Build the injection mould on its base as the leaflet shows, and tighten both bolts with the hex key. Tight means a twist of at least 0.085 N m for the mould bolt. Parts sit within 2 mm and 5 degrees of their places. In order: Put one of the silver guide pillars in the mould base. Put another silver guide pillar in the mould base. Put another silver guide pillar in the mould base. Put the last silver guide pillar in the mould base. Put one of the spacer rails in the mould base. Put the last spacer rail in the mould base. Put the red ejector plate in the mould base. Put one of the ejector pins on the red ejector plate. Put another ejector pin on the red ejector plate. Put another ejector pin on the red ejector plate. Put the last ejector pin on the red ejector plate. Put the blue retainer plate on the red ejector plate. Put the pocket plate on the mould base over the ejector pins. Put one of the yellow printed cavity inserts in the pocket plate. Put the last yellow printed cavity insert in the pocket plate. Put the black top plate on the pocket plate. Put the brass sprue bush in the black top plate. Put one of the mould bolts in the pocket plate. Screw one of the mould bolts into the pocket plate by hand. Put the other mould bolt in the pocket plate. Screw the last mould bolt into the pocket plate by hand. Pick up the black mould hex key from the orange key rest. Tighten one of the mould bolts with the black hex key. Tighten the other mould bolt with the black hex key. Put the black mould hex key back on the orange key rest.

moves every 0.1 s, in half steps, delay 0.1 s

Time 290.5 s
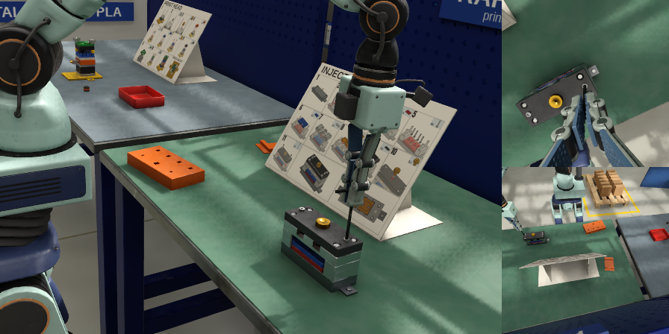C523 R548596450498600499523499403004e474489475

R502502498500558498500
R502502498500558498500
R502502500498558500500e505508522
R502502498498558500500
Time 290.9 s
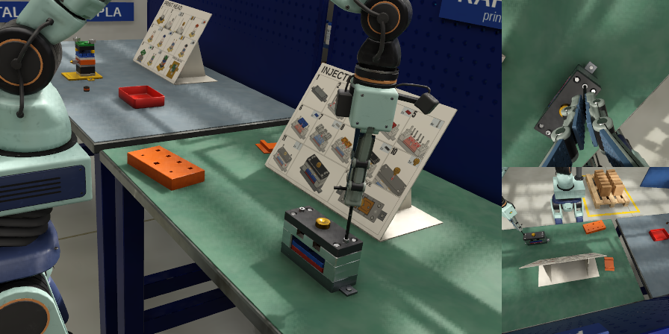C523 R549596450498600500479500402004e475490478

R500502498498558500500
R500502498498558498500
R500502498498556500500
R500502498498558500500
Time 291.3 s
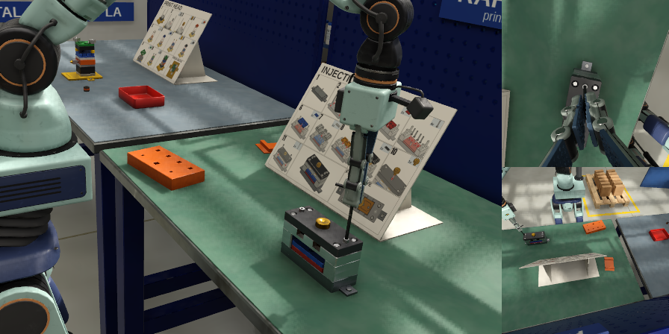C523 R549596450498600500440499420004e476491481

R499502496500558500500
R497502496500558500500
R498502498498558500500
R500502498498556502500
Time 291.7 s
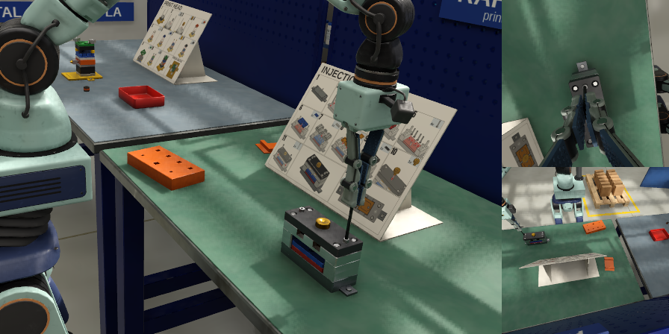C523 R549596450499600502411500454004e476492484

R500502500498556502500
R498502500498558500500e505512524
R498502500498558500500
R500502500498558502500
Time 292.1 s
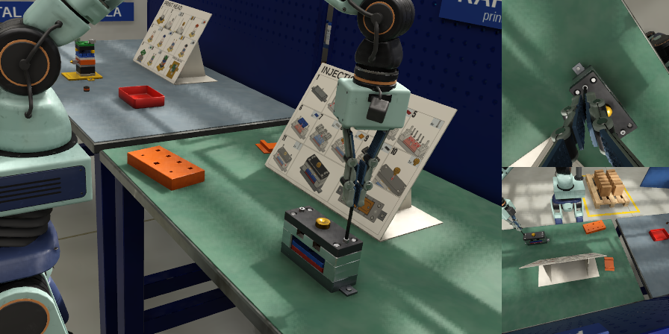C523 R548596450500600502400500496004e477494488

R500502498500556502500
R498502498500556500500
R498502500500558500500
R498502502498558500500
